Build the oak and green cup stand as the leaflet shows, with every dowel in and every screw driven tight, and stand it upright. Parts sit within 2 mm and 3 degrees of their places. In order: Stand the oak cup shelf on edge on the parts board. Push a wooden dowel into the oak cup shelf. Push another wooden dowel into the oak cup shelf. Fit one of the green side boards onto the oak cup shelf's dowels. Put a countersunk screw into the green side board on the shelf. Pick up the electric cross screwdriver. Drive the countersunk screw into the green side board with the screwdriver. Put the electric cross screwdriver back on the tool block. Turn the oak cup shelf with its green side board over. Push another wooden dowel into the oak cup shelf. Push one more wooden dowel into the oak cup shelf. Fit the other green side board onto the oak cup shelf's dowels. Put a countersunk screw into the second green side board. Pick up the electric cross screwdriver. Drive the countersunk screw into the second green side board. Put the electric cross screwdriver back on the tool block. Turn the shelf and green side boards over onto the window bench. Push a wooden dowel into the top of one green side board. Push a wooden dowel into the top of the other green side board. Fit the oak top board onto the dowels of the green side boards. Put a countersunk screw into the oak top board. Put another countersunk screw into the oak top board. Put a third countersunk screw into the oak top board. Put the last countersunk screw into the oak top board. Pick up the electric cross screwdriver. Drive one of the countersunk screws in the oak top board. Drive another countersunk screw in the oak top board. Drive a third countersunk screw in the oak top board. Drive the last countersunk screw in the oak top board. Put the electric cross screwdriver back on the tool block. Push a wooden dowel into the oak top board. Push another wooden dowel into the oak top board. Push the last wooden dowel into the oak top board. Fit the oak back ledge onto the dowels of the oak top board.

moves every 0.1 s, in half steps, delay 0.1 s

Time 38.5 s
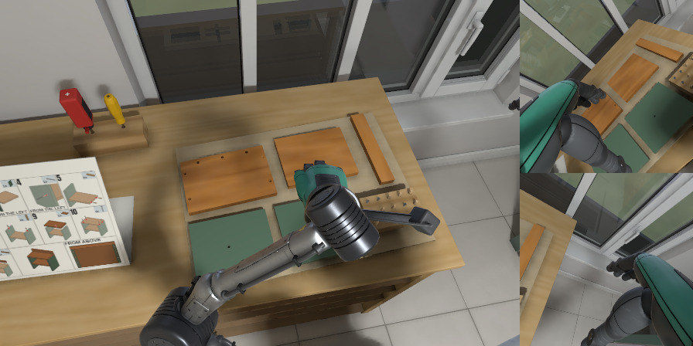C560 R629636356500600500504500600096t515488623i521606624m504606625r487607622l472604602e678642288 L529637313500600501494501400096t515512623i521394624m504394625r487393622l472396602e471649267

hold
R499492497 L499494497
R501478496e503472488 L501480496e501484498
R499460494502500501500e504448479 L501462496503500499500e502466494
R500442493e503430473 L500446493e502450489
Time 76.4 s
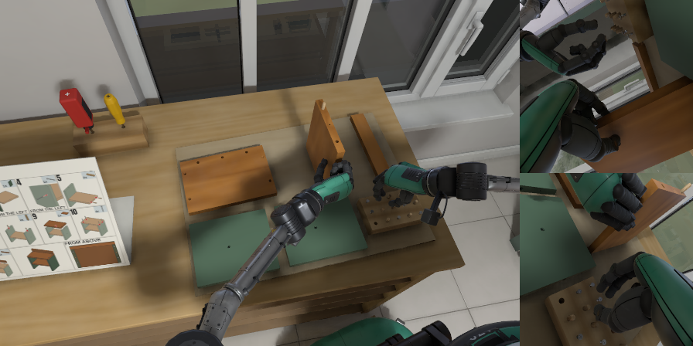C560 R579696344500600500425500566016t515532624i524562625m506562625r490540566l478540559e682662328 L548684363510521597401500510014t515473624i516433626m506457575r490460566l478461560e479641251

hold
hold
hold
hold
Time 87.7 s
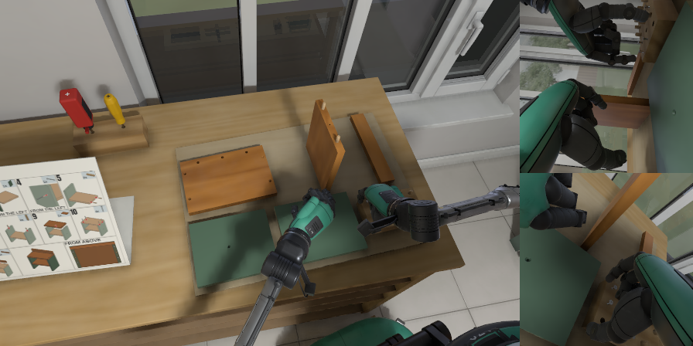C560 R567701338500600500476500597043t515507624i515587626m507544574r490540566l478539560e655667334 L533693343491558581415538464045t515494625i515413626m506457575r490460566l478461560e480667220

L476516482475464476500
L476514482473462475500
L475516484473462475500
L477516485473462475500e534544496
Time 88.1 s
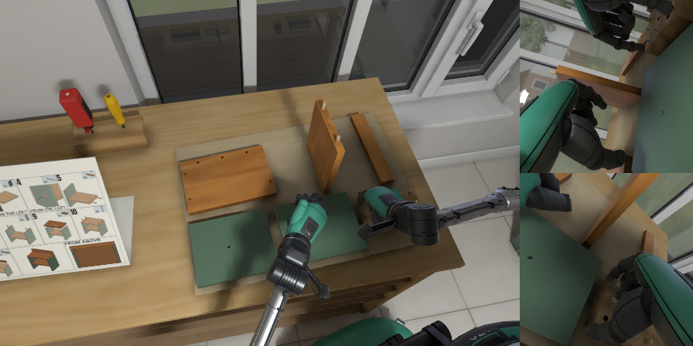C560 R567702337500600500477500597043t515507624i515587626m507544575r490540566l478539560e655668334 L528697339484573566434542438045t515494625i515413626m506457575r490460566l478461560e487678215

L477516485473464475500e531538501
L477516485472464477500
L475516484472464477500
L475516484472462477500
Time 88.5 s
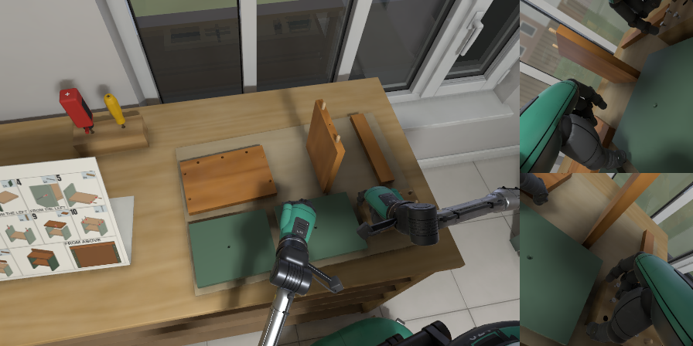C560 R567702337500600500477500597043t515507624i515587626m507544575r490540566l478539560e655668334 L523701335484587546461537416045t515494625i515413626m506457575r490460566l478461560e493685215

L477514485473462475500
L475510486473462475500
L480504487472464474500
L484498487470464476500
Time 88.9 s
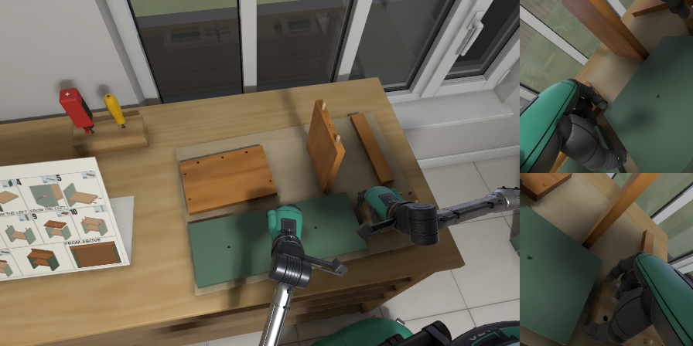C560 R567702337500600500477500597043t515507624i515587626m507544575r490540566l478539560e655668334 L518705331492597525492524403045t515494625i515413626m506457575r490460566l478461560e497689218

L487492487472464477500
L490488489474466478500
L496490492483478486500
hold
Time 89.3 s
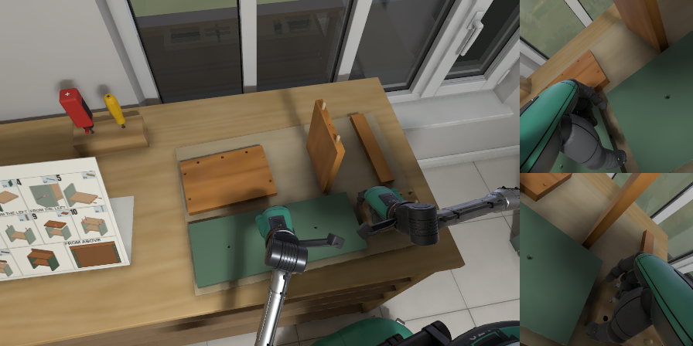C560 R567702337500600500477500597043t515507624i515587626m507544575r490540566l478539560e655668334 L515705328504600507517506402045t515494625i515413626m506457575r490460566l478461560e498691226

hold
hold
hold
R499518502 L494514506
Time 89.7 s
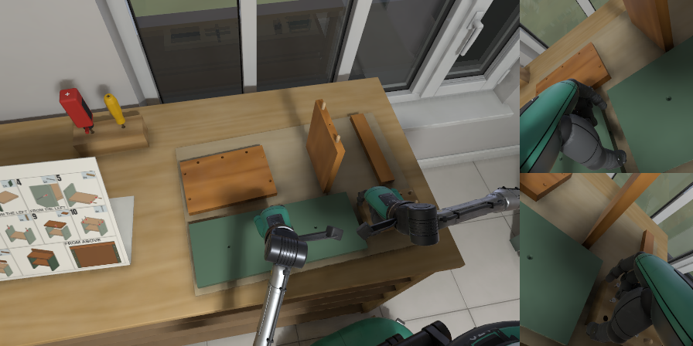C560 R567702337500600500477500597043t515507624i515587626m507544575r490540566l478539560e655668334 L515704327508600502523500403045t515494625i515413626m506457575r490460566l478461560e498691227

R501534503 L491528511
R502542501 L495536508
R500538500 L498534503
R498530499e502504497 L500528500
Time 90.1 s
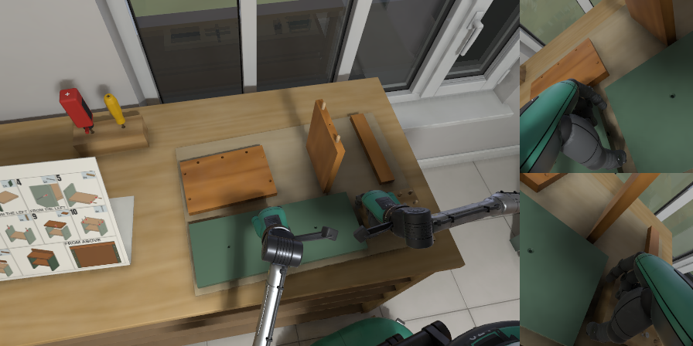C560 R567708338500600500477500597043t515507624i515587626m507544575r490540566l478539560e656670333 L514709329508600502523500403045t515494625i515413626m506457575r490460566l478461560e499691227

R498520499 L503522499
R494510498 L509512501
R486504496 L515504503
R482500495t500499500 L518498505
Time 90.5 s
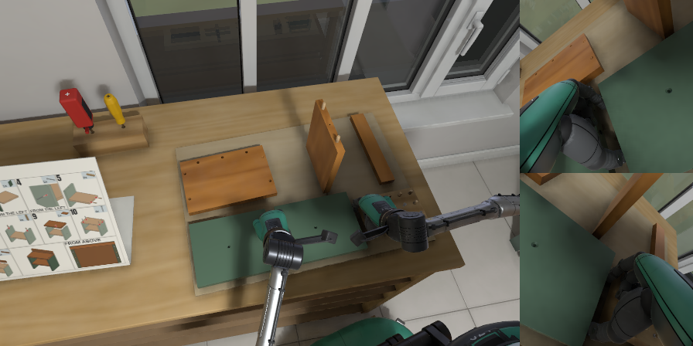C560 R566712337500600500477500597043t514507624i515587626m507544575r490540566l478539560e656671332 L515713329508600502523500403045t514494625i514413626m506457575r490460566l478461560e500692225

R480500494 L521498504t502499500i501499500m500500499r500500499l500500499
R482500495t503500500i502501500 L519500503
R484498495499498502500i502501500 L517498504m500500498r500500498l501500498
R487488494i503500500 L516490501
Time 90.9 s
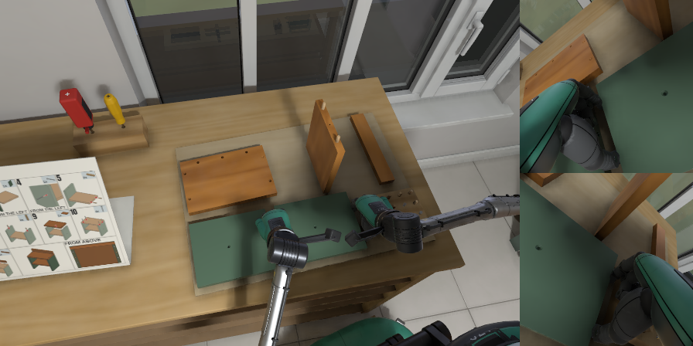C560 R564712337501600501478500598044t510506624i512587625m507544575r490540566l478539560e653671332 L516713330507600502525500403044t509493624i512411625m506457574r490460566l478461559e501693226

R487478494t508500501i503500500 L516480501
R486470496t509499501 L516472501
R487468494t510499501i504500500 L516470501
R489476495t507500501 L516478501
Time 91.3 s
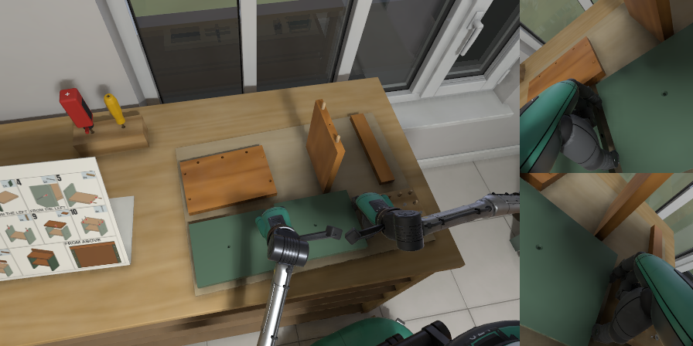C560 R564709337501600500479500598044t510507624i512587625m507544575r490540566l478539560e653671332 L516710330507600502525500403044t508492624i512410625m506457573r490460564l479461558e501693227

R489486495t508500501
Ri505500501
Rt509499500
R489488495t509498500 L517492499
R487456494t506497500i504498501m500500499 L517460499
